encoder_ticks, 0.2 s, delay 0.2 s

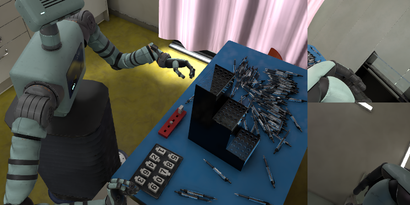R joints -2 60 -9 105 29 105 -59, 399 -437 329, 76 -11 64, -64 8 77, 9, tips 13 24 104, 13 54 104, 5 36 61. L joints 24 19 -14 126 33 -53 111, 520 70 271, 40 -91 -5, -92 -40 0, 17, tips 13 -26 103, 18 -54 104, 4 -58 104. Torso joints 244. Base. Camera 506 -769 1081, -9 64 -76, 99 13 -1
2029,2732,1941,3247,2377,3247,1380,9,13,24,104,13,54,104,5,36,61,2320,2267,1893,3477,2422,1446,3316,17,13,-26,103,18,-54,104,4,-58,104,244,0,0,2048

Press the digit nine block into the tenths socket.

1990,2827,1934,3193,2268,3145,1359,15,12,20,105,13,58,105,5,36,62,2371,2246,1892,3488,2476,1189,3416,25,12,-20,105,18,-58,105,4,-58,105,243,0,0,2048
